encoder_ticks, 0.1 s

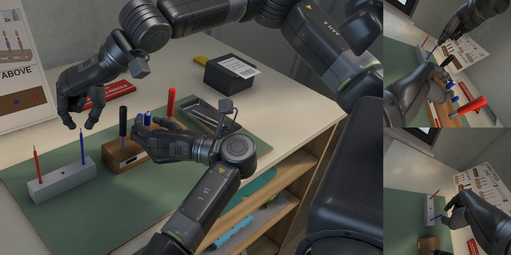R joints 123 21 -104 93 89 -48 33, 556 41 948, 5 4 -100, 72 69 6, 5, tips 15 33 124, 16 61 125, 7 44 74, -10 40 66, -22 39 60. L joints 54 -3 -77 107 -39 -105 152, 502 -105 892, 85 -49 -21, -50 -87 1, 25, tips 15 -27 124, 24 -67 126, 7 -67 125, -10 -40 66, -21 -39 59. Torso joints 174. Base. Camera 136 432 1376, 35 -72 -60, -85 -51 12
3444,2286,870,3104,3066,1497,2428,5,15,33,124,16,61,125,7,44,74,-10,40,66,-22,39,60,2668,2014,1169,3262,1606,850,3775,25,15,-27,124,24,-67,126,7,-67,125,-10,-40,66,-21,-39,59,174,0,0,2048

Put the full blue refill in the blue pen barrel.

3424,2289,858,3116,3032,1515,2449,5,15,32,124,16,61,125,7,44,74,-10,40,66,-22,39,60,2668,2014,1170,3263,1606,849,3775,25,15,-27,124,24,-67,126,7,-67,125,-10,-40,65,-21,-39,59,174,0,0,2048
